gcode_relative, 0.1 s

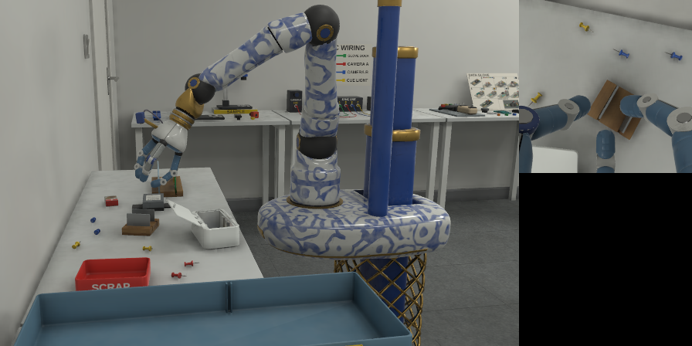R 528 92 139, 55 12 -83, -26 -92 -30, 32, tips 0 -24 146, 20 12 147, -20 12 147. Base. Camera 594 1426 451, -25 -94 -22, -97 25 1

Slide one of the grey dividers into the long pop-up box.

G91 G1 X2.7 Y0.3 Z-7.6 A-1.0 B2.3 C-0.1 S22.0
M100 (thumb) 0.0 2.1 -1.0
M100 (index) -4.9 -2.9 -2.0
M100 (middle) 4.9 -2.9 -2.0
